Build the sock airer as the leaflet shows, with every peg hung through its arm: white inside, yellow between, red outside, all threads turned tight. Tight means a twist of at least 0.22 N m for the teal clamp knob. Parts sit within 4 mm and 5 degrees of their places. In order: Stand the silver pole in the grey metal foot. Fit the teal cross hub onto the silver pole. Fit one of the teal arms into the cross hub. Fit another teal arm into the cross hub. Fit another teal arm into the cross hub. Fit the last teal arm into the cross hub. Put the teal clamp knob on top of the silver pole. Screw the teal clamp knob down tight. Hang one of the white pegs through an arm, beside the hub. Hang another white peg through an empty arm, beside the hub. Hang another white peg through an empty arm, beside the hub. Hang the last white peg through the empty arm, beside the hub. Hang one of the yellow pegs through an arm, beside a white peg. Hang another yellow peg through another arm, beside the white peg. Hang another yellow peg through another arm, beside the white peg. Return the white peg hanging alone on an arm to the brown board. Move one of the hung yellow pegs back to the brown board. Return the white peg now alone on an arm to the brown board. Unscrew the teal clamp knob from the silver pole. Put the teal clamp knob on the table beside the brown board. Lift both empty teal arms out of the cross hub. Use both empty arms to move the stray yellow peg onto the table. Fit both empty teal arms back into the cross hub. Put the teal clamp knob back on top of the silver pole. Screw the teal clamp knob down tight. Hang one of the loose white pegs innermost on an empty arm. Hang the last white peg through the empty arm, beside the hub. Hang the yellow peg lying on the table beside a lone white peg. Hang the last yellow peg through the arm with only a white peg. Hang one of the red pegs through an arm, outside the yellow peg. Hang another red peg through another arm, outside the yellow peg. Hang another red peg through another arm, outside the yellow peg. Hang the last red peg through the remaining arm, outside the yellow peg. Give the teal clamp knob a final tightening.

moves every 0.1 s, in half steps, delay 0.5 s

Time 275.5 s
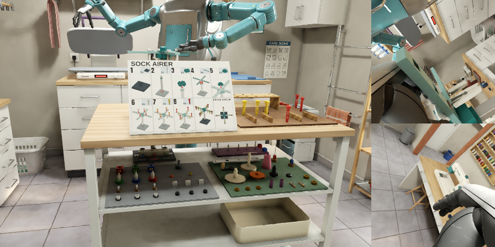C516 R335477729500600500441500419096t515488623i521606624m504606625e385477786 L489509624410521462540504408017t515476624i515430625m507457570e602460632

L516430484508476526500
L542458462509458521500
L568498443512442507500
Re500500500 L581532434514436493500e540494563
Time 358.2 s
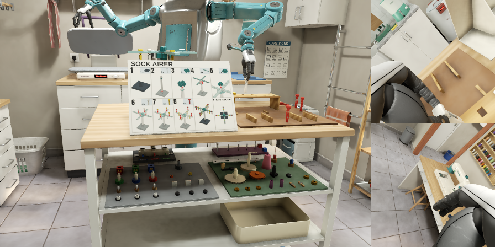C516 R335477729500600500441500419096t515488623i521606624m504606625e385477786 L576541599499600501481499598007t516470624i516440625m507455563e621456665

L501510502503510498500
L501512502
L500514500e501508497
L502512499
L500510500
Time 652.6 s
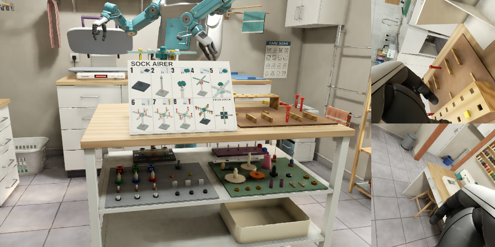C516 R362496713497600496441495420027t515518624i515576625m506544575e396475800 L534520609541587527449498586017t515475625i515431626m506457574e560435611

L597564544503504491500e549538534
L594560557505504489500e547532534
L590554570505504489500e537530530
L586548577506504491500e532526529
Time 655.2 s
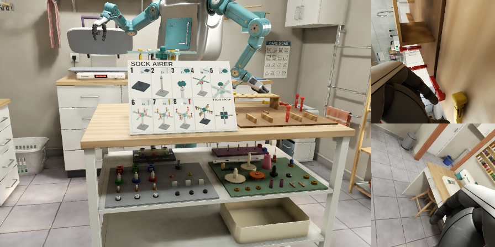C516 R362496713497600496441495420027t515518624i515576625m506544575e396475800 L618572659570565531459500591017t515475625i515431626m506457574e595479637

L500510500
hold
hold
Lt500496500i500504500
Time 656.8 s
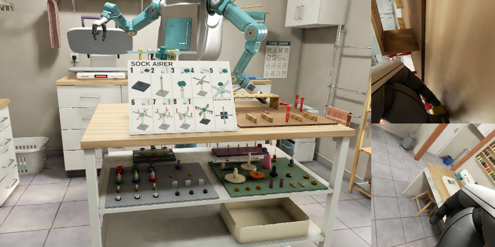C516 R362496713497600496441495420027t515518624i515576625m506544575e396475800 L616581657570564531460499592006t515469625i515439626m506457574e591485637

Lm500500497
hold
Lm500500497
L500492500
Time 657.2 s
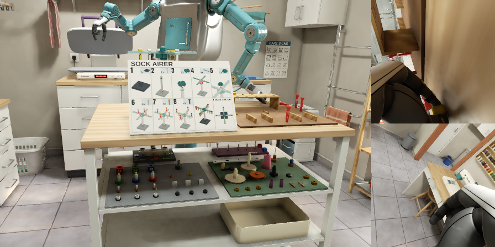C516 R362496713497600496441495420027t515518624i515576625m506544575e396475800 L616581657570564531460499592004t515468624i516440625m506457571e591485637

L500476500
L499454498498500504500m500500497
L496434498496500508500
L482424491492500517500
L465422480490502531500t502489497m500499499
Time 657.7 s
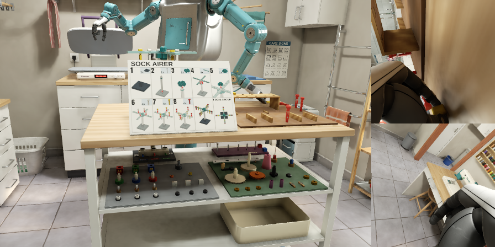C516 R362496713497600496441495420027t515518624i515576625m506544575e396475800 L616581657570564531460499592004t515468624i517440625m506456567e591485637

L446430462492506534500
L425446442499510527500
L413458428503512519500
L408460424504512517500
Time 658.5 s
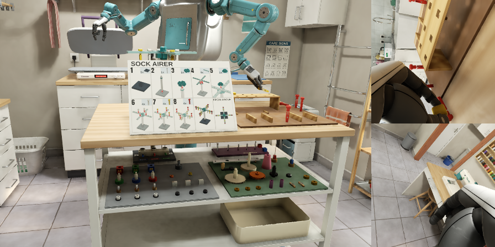C516 R362496713497600496441495420027t515518624i515576625m506544575e396475800 L604558649554581524464496593005t516468624i517440625m506455563e604459637

L409460426507512517500
L408458427507514517500
L408452434507516517500
L407444444506520520500
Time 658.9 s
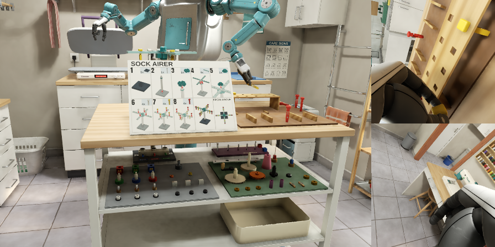C516 R362496713497600496441495420027t515518624i515576625m506544575e396475800 L584550633546586524474488596005t516468624i517440625m506455563e606453637

L408434456506524523500
L408426467506528527500
L413418481506532530500
L418412492505536533500
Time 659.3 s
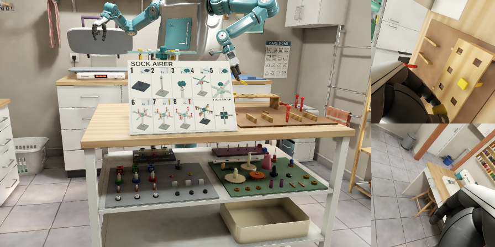C516 R362496713497600496441495420027t515518624i515576625m506544575e396475800 L565541617538589524485480597005t516468624i517440625m506455563e604452635

L419408501507538532500
L422408509509540532500
L422410513512542535500
L423412518514544536500
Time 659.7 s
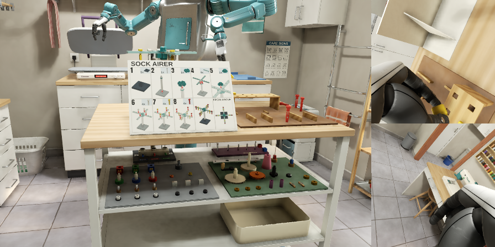C516 R362496713497600496441495420027t515518624i515576625m506544575e396475800 L545528607527594523505474597005t516468624i517440625m506455563e601451632

L424420527516544538500
L426434537519544540500
L435454546519542540500
L444474549518538538500
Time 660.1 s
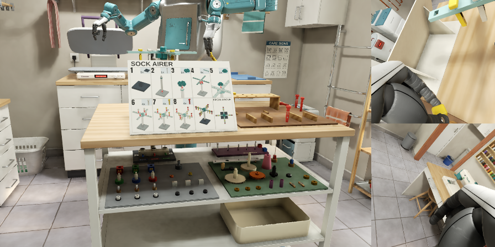C516 R362496713497600496441495420027t515518624i515576625m506544575e396475800 L527509607511597523537475589005t516468624i517440625m506455563e602447633

L457492551518532534500
L468504546516526528500
L478510536512518521500
L486510526508512516500
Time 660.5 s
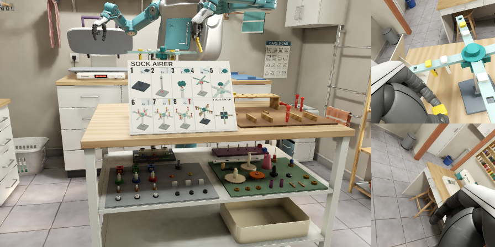C516 R362496713497600496441495420027t515518624i515576625m506544575e396475800 L510492613494594532570481569005t516468624i517440625m506455563e601446631

L493506514
L497502507502502503500
hold
hold
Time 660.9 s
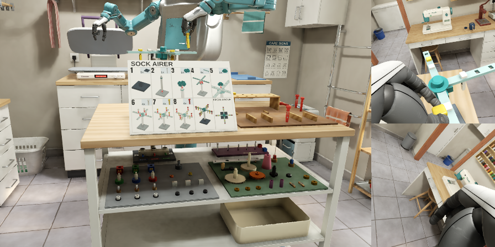C516 R362496713497600496441495420027t515518624i515576625m506544575e396475800 L500488624482587546587493548005t516468624i517440625m506455563e600447631

hold
hold
Lt502488497i500511497
L501502502
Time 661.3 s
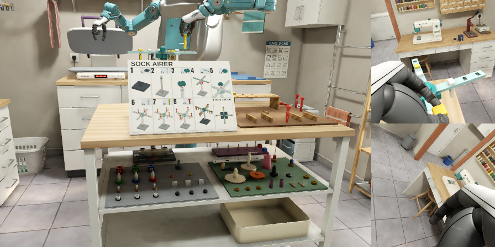C516 R362496713497600496441495420027t515518624i515576625m506544575e396475800 L498489628478584550590498543005t516468624i517440625m506455563e601448631

hold
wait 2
L502500499501502504500
L503502498499506510500
L504502499499506513500
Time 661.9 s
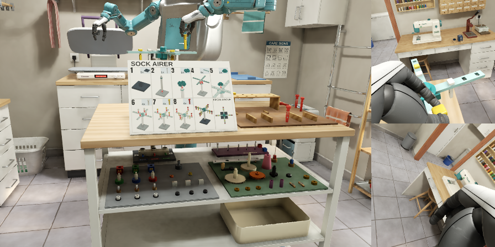C516 R362496713497600496441495420027t515518624i515576625m506544575e396475800 L498490628478583551590498543005t517467624i515439626m506455563e601448631

L503502498499506513500
L503506498499504513500
L503512498499502510500
L502514499
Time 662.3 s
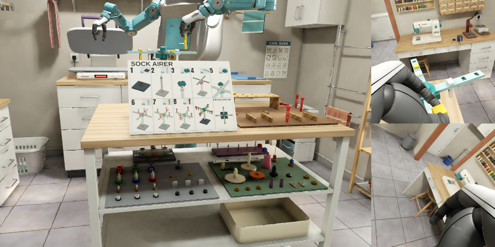C516 R362496713497600496441495420027t515518624i515576625m506544575e396475800 L498490628477583551591499542005t517467624i515439626m506455563e601448631

L500514500
L500512500500502500500t500490497i502513496
L500508500
L500504500
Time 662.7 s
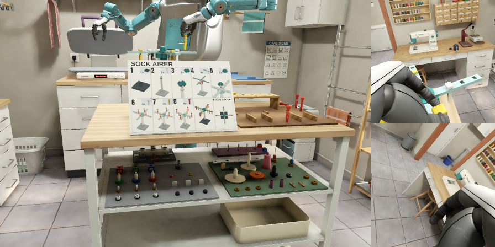C516 R362496713497600496441495420027t515518624i515576625m506544575e396475800 L498490628472581551592508539005t517467624i515439626m506455563e603447633

hold
hold
L500512500
L500526500
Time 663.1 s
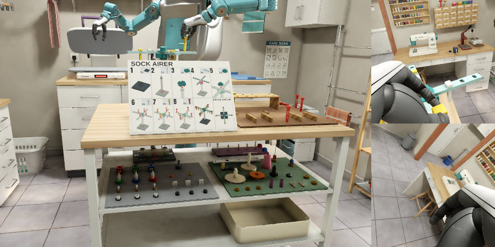C516 R362496713497600496441495420027t515518624i515576625m506544575e396475800 L499493627470581551592510538005t517467624i515439626m506455563e603447633

L500540500500498500500
L500548500
L500546500
L500540500
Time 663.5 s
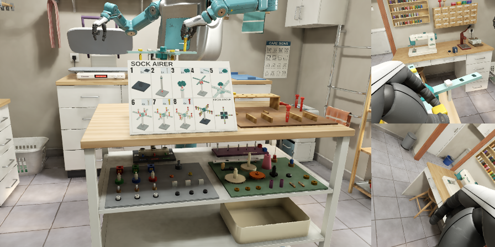C516 R362496713497600496441495420027t515518624i515576625m506544575e396475800 L499494627471581551592510538005t517467625i515439626m506455563e603447633

L500530500
L500518500
hold
L500504500t499489497
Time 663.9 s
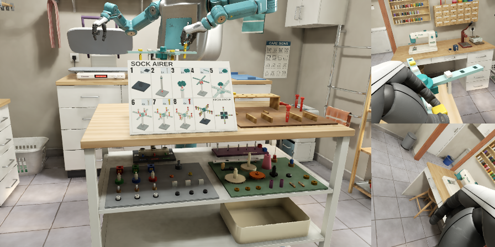C516 R362496713497600496441495420027t515518624i515576625m506544575e396475800 L499502627470581551592510538005t517467625i515439626m506455563e602449632

hold
L500502500
hold
hold
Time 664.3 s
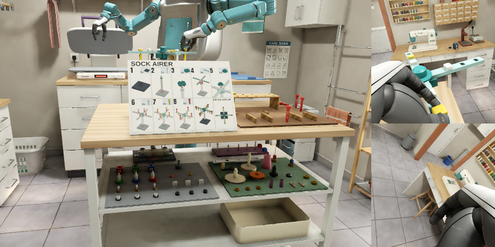C516 R362496713497600496441495420027t515518624i515576625m506544575e396475800 L499508627470581551592510538005t517467625i515439626m506455563e601451631

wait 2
Lt499495498i501506498
Lt501500500i500501500
Lt500501500i500499500
Lt500502500i500498500
Lt499502500i500498500
Lt499503500i500497500
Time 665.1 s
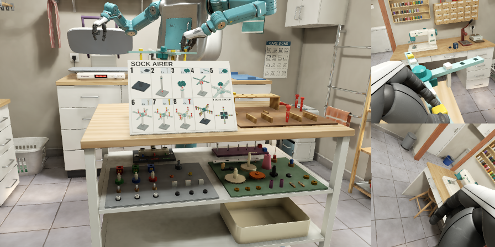C516 R362496713497600496441495420027t515518624i515576625m506544575e396475800 L499508628470581551592510538005t517467625i515440626m506455563e601451631

Lt498508500i499493500m500501504
Lt497509500
Li500496499m500501508
Lt497505499
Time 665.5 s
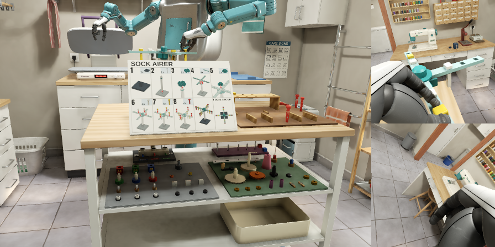C516 R362496713497600496441495420027t515518624i515576625m506544575e396475800 L499508627470581551592510538008t518469625i515438626m506455563e601451631

Lt497503499
Lt497501499m500499503
Lt498500500m500500502
Lm500500502
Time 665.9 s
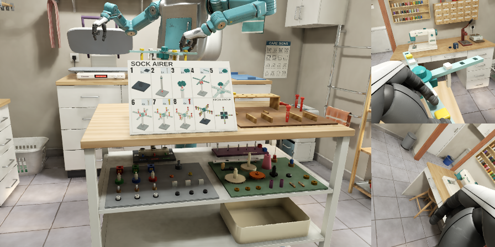C516 R362496713497600496441495420027t515518624i515576625m506544575e396475800 L499508627470581551592510538018t517476625i515431626m507456566e601451631

Lt499499500m500500502
Lt499498500
Lt499498501
Lt499498501
Lt499498501
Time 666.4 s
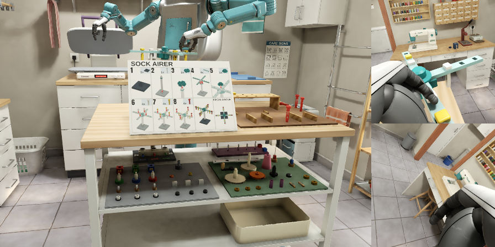C516 R362496713497600496441495420027t515518624i515576625m506544575e396475800 L499508628470581551592510538020t514479624i515431625m507457573e601451631

Lt499498500
Lt499498500
L499496498
L501482497
L507464493499502498500
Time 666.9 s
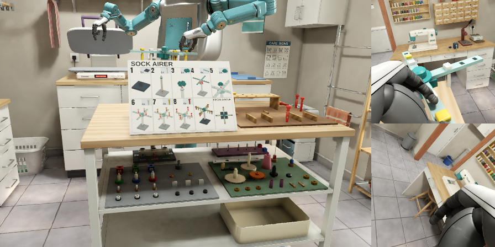C516 R362496713497600496441495420027t515518624i515576625m506544575e396475800 L499508627470581551592510538018t515477625i515431625m507457574e601451631

L521446488496512498500t501500499
L539450483492526496500t501501499
L556482479487544494500t501501500
L567518477482556495500
L570548479479562494500
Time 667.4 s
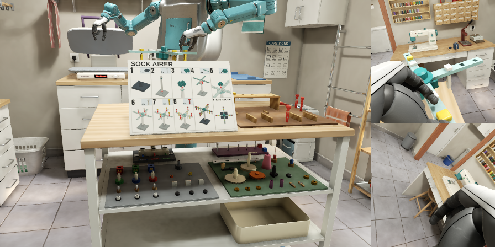C516 R362496713497600496441495420027t515518624i515576625m506544575e396475800 L499505627470581551592509538017t514475625i515431625m507457574e601451632

L569564480478562496500
L570574482477562498500
L570578482478562503500
L568580483479562504500
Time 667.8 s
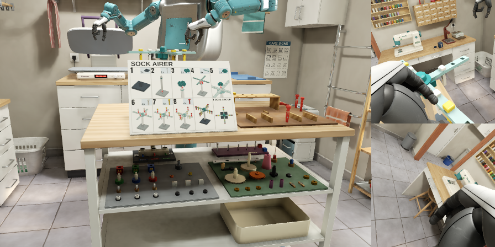C516 R362496713497600496441495420027t515518624i515576625m506544575e396475800 L509499623485585550598508516017t515476624i515431625m507457574e603448633

L568580483477562506500
L570580482479564509500
L573578483481564511500
L571578484482562512500
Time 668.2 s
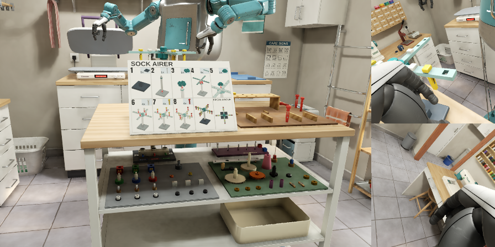C516 R362496713497600496441495420027t515518624i515576625m506544575e396475800 L524513619505593537595506471017t515476625i515431625m507457574e600451630

L568574483483558514500
L561568483486554514500e492512496
L553558486490548514500
L544546487493538512500
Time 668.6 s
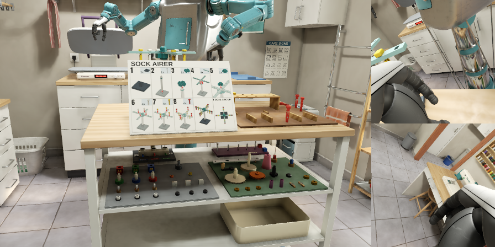C516 R362496713497600496441495420027t515518624i515576625m506544575e396475800 L539529614512598519572504431017t515476625i515431625m507457574e597456629

L535536491496528508500
L523524494496520505500
L512514497497512502500
L504506499498506501500
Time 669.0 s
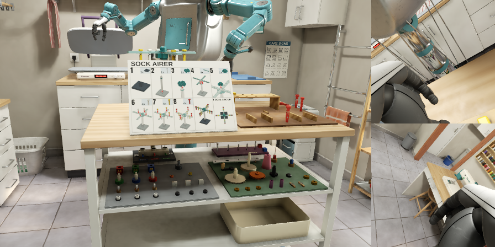C516 R362496713497600496441495420027t515518624i515576625m506544575e396475800 L553545610506600504539502408017t515476625i515431625m507457574e595460628

L502502499
hold
L500500500
hold
